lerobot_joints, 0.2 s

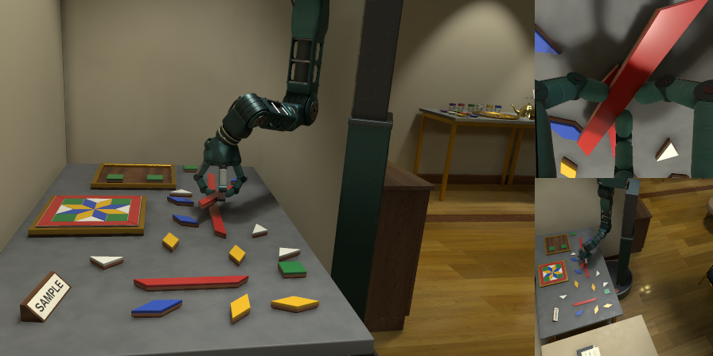R joints -74 -5 106 -39 -93 -103, 221 250 36, -1 0 -100, -99 13 1, 27, tips 0 -25 136, 18 10 135, -17 10 135. Torso joints 762. Base. Camera -149 1350 419, 22 -94 -27, -97 -24 7
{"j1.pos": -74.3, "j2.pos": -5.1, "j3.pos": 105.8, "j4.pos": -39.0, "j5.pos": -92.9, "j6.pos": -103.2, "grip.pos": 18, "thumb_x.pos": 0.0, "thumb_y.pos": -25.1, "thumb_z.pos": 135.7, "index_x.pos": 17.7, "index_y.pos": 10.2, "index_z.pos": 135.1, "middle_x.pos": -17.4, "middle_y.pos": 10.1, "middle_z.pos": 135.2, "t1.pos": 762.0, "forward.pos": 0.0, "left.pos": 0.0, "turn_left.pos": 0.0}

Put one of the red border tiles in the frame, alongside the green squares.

{"j1.pos": -64.2, "j2.pos": -1.1, "j3.pos": 101.5, "j4.pos": -40.0, "j5.pos": -94.5, "j6.pos": -100.5, "grip.pos": 9, "thumb_x.pos": 0.0, "thumb_y.pos": -18.2, "thumb_z.pos": 132.8, "index_x.pos": 13.9, "index_y.pos": 6.9, "index_z.pos": 131.7, "middle_x.pos": -13.6, "middle_y.pos": 6.1, "middle_z.pos": 132.6, "t1.pos": 762.0, "forward.pos": 0.2, "left.pos": 0.0, "turn_left.pos": 0.0}
